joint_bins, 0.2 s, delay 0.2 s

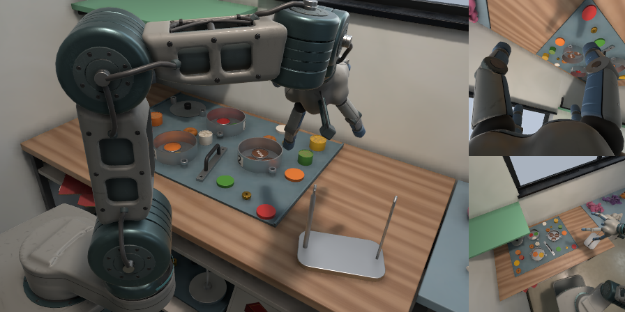R joints 72 -31 -6 103 -60 42 -75, 517 -199 334, 64 30 -71, -13 95 28, 160, tips 0 -93 158, 93 0 158, 0 93 158, -93 0 158. Torso joints 582. Base. Camera -102 -550 667, 62 56 -55, 68 -73 2

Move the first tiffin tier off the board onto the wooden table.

128 128 128 128 128 128 128 255 128 128 128 128 128 128 128 128 128 128 128 128 128 138 128 139
